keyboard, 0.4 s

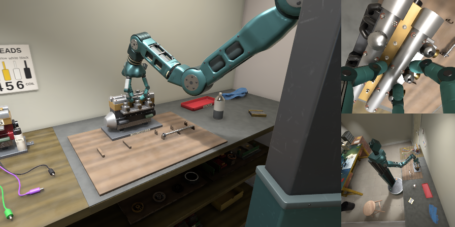R -150 275 872, 0 100 0, 59 0 -81, 40, tips 0 -28 153, 25 14 153, -25 14 153. Base. Camera 443, 1 37 93, 100 -2 0

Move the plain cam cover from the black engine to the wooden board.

> f6
